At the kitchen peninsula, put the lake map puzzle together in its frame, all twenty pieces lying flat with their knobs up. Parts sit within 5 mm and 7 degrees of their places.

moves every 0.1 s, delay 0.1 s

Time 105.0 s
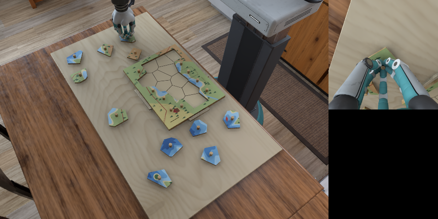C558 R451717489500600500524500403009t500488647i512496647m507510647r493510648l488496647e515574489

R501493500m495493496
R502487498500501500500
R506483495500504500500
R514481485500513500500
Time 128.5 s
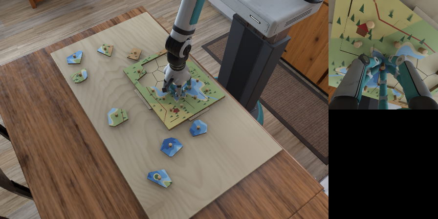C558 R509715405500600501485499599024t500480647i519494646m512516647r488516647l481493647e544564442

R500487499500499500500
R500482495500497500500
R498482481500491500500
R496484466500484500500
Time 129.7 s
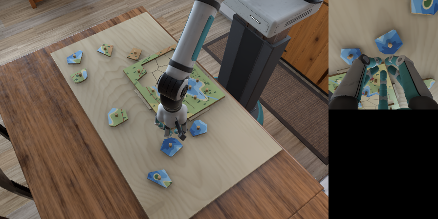C558 R503708351500600501415500553024t500480647i519494646m512516647r488516646l481493647e546586422

R497516477499489500500
R499517491
R500512499499499501500
R500507501
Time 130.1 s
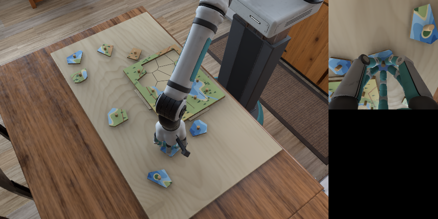C558 R502715344500600501410500544024t500480647i519494646m512516647r488516646l481493647e545596417

R500503502499500500500
R500501502
hold
hold
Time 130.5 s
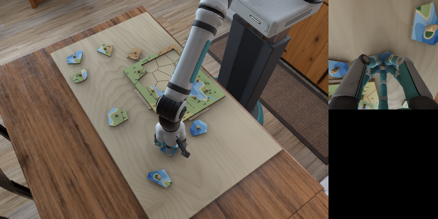C558 R502717344500600500410500544024t500480647i519494646m512516647r488516646l481493647e545596417

R501499502t500502500i499500500m499499500r501499500l502501500
R501500502t500506500i496501500m497496500r503496500l505502500
hold
R500499501t500506500i496501500m497496500r503496500l505502500
Rt500506500i495502500m497496500r503496500l505502500
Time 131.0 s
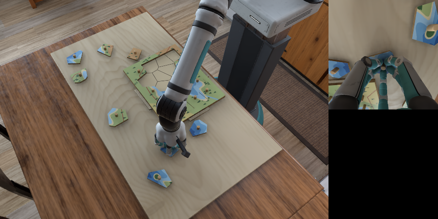C558 R502717344500600500410500544014t500486647i515495647m509512647r491513647l486495647e545597417

Rt500506500m497496500r503496500l505502500
Rt500506500i495502500m497496500r503495500l506502500
Rt500501499i495502500m499499499r500499499l502500499
Ri494502500
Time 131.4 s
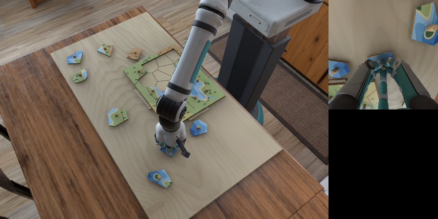C558 R502717344500600500410500544009t500489649i512497648m508511648r492511648l488496649e545596417

Rt500506497i496501498m497496497r503496497l506502497
R500496502t500509496i493502495m494492496r506491496l511503495
R500493502t500510496i492502494m493490495r507490495l513504494
R501486503500499500500t500508497m494491496l510503495
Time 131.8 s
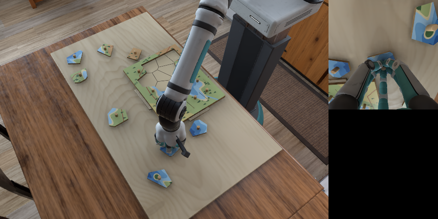C558 R502716344500600500410500544008t500490648i511497647m507510648r493511648l489497648e545596417

R501481507500497500500m494492495r506492495
R502479520500489500500t500508496i493502496r505492495
R504480534500481500500
R506482544500476500500
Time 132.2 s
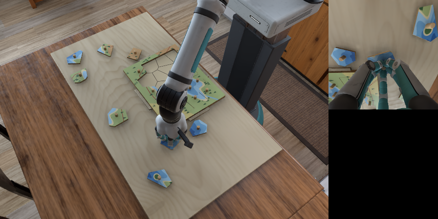C558 R503708352500600500404500529008t500490648i511497647m508510648r493511648l489497648e546584423

R507486550500473500500t500509495i491503495m493491494r506490494l511504494
R506490552500471500500i490503494m492490493r507489493l512504493
R506492553501470500500t500510495m492489493
R507494553501470500500
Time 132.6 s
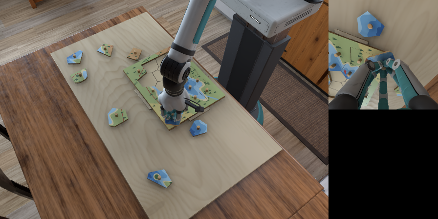C558 R505703371499600499400499492007t500490648i511497647m507510648r493511648l489497648e548572431

R507496553501470500500
R506498553501470500500
R506500553501470500500
R506503553501470499500
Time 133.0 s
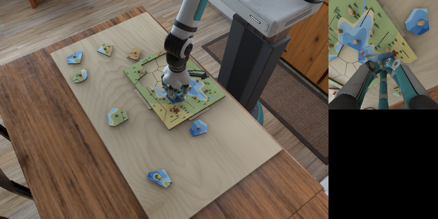C558 R508702394499600500414499448007t500490648i511497647m507510648r493511648l489497648e549561442

R507505552500470499500
R506508548500473500500
R505511542501477501500
R504514528501484500500
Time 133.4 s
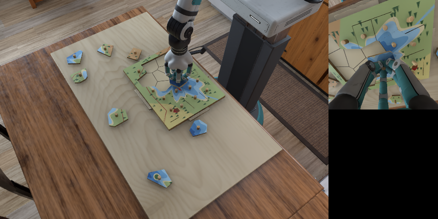C558 R511707418500600500447499415007t500490648i511497647m507510648r493511648l489497648e548555452

R502515516500491500500
R501512507500496500500t500508495i493503495m493491493r506490494l511503493
R501507503i494502496m494492494r505492495l510503494
Rt500507496l509503495
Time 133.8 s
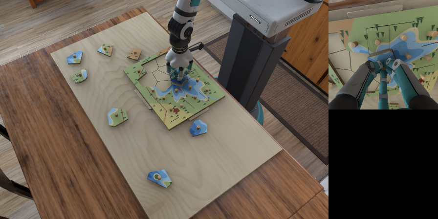C558 R512712421500600500454500411008t500490648i511497647m507510648r493511648l489497648e545558451

R500501501
R500500501
hold
hold
R503498503497500505500
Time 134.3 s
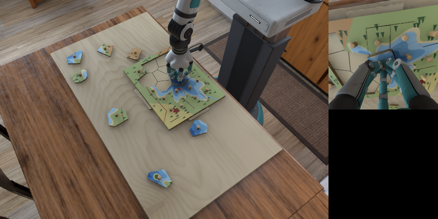C558 R512712421500600500454500411008t500490648i511497647m508510648r493511648l489497648e545558451

R505497503495500510500
R504496503494500510500
R501497502494500508500
R501499502496500506500
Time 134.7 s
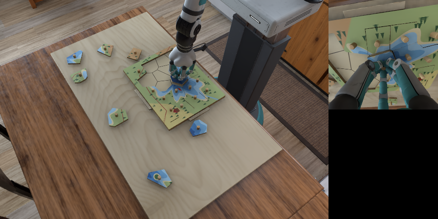C558 R513711422488599493455488412008t500490648i511497647m508510648r493511648l489497648e548555453

R501502501
R501503501499500500500i494503497m493492495r505491495
R503502503
R504501504
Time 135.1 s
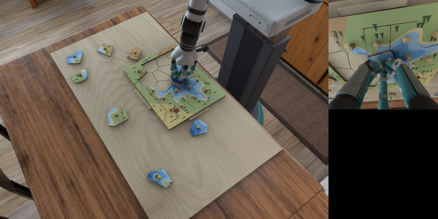C558 R513713422484598490455484412008t500490648i511497647m508510648r493511648l489497648e548555452

R503502503
R500503502501500499500
R499502502503500497500
R499501501503500495500t500508496m493490494r506490494l511504494
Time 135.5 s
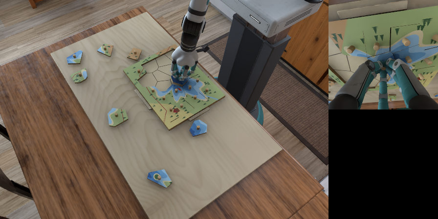C558 R513714422485599491455486412008t500490648i511497647m507511648r493511648l489497648e547556451

R500501501503500495500
R499501500504500494500
R498502500505500492500i493502496m492490493r507490494
R498502500504500494500
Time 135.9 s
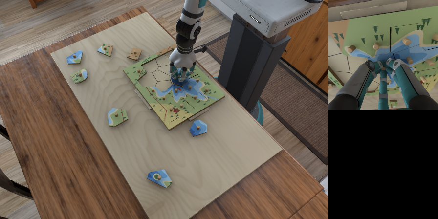C558 R513715422494600497454495411008t500490648i511497647m507511648r493511648l489497648e545559450

hold
hold
hold
R500500501t500504498i497501498m496495497r503495497l505502497
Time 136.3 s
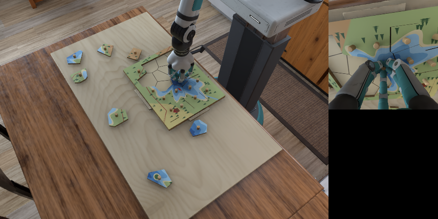C558 R513715422498600500454499411008t500490648i511497647m507510648r493511648l489497648e544559450

R500501501t500499500i500499500m500500501r500499500l500499500
Ri501500500m500501500r500501500l499500500
Rm500501500r500501500
Rt500500499i501500499m501501499r499501499l499500499
Rt500498500i502500500m501502500r499501500l498500500
Rt500494499i505498500m503505499r497504499l495498499
Rt500490499i507497500m505507499r496505499l493497499
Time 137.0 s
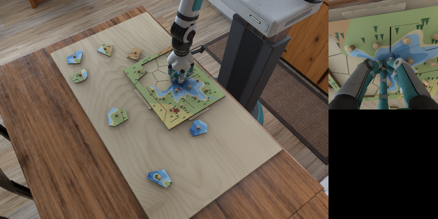C558 R513716422498600500454499411014t500487648i514496647m509513648r491513648l486496648e544559450

Rt500489498i507497500m505507499l493497499
Rt500492499i504498500m502502500r498502500l496498500
R500498501t500499500i500499500m500499500
R500495501t500502501i499500500
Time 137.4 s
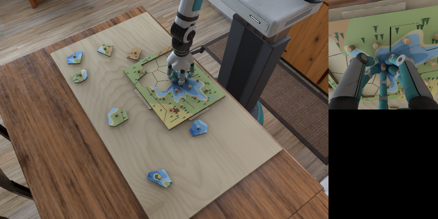C558 R513716422498600500454499411028t500477646i520494647m513518647r488517647l480494647e544560450

R501491501t500503501l501500500
R502486499500502499500t500502500
R503482492500508499500
R506482478500518500500
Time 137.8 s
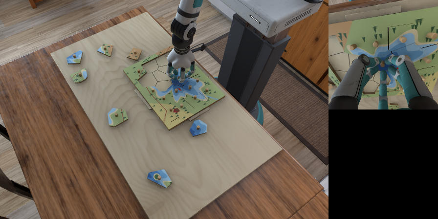C558 R513710420499600500449499414025t500480647i519494647m512516647r488517647l481493647e547556451

R510485464500527500500
R513490455500533500500
R514493452500537499500
R514496450499539499500
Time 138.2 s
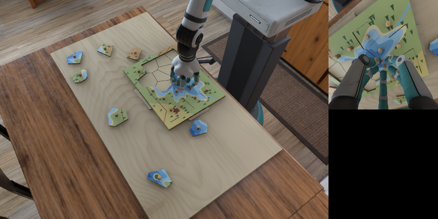C558 R518705401499600501415499447025t500480647i519494647m512516647r488517647l481493647e553557445

R514498449499540500500
R515501448499541500500
R516505447499542499500
R515508450499540499500
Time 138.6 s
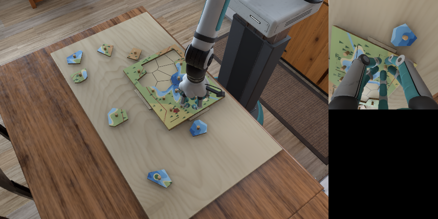C558 R525706377500600501400500506025t500480647i519494647m512516647r488517647l481493647e556565433

R512512457499534500500
R509515469499525500500
R505517484499514500500
R502515495
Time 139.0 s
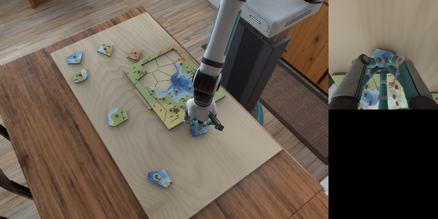C558 R529713362500600501410499544025t500480647i519494647m512516647r488517647l481493647e557574424

R501510500499501500500
R500505501
R500502502499500500500
hold
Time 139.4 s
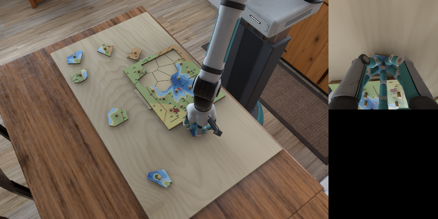C558 R529717362500600501410500544025t500480647i519494647m512516647r488517647l481493647e557576422

hold
R500500501t500501500i499501500m499499500r501498500l502501500
Rt500505500i495502500m497496500r503495500l505502500
Rr504495500l505502500
R501499502t500505500i495501500m497496500r504495500l505502500
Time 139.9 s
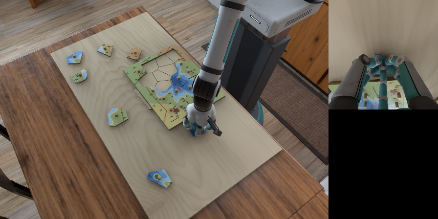C558 R529717362500600500410500544019t500483647i517495647m511514647r489514647l484495647e556576422

Rt500505500i495502500m497496500r504495499l506502500
Rt500505500i495502500m497496500r504495499l506502500
R500499501t500505500i494502500m497495500r504495500l506502500
Rt500501499i497501499m499498499r501498499l503501498
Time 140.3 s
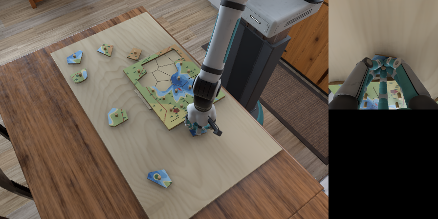C558 R529717362500600500410500544010t500487647i513496648m508511647r493510647l488496648e557576422

Rt500504497i493502495m496494496r504494495l508503495
R500499501t500508495i489503492m493491493r507490492l512504492
R500496501m494492494r507491493
R500492502t500507496i490503494
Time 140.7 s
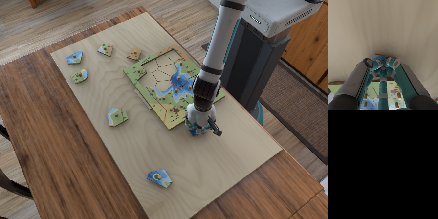C558 R529717362500600500410500544007t500488647i512496647m507510647r493509647l489496647e557576423

R500487503500498500500
R498482505500494500500l510503494
R494480512500484500500
R490482519500473500500
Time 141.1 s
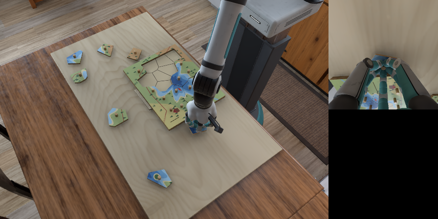C558 R528711363500600500407500538007t500488646i512496647m507510647r493509647l490496647e557571426

R486485525500464500500
R484487527500458500500
R483490529500456500500
R483492529500456500500
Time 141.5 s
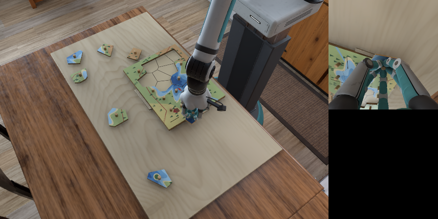C558 R523705372500600500400500490007t500488646i512496647m507510647r493509647l490496647e555566432

R484494529501456500500
R484495529501455500500
R483496529500455500500
R483497528500456500500
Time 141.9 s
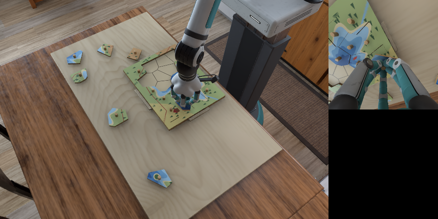C558 R515703385500600500429500430007t500488646i512496647m507510647r493509647l490496647e552562439

R484498529500456500500
R484499529500456501500
R483500529500456501500
R484502529501456500500
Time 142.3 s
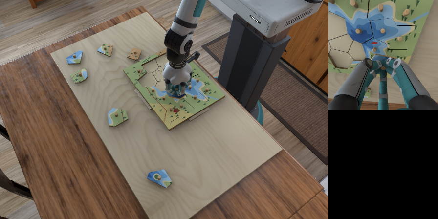C558 R507702398500600500496500400007t500488646i512496647m507510647r493509647l490496647e548559446

R483504529500456500500
R484505528500456500500
R486507526500460501500
R488510522500467501500
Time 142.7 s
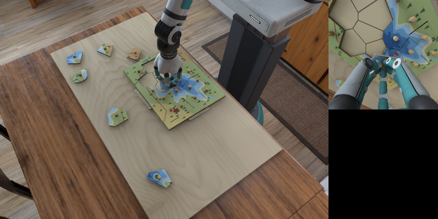C558 R499705410500600500558500419007t500488646i512496647m507510647r493509647l490496647e543559451

R492513516500477500500
R495514510500486500500
R497511505500493501500
R500507502
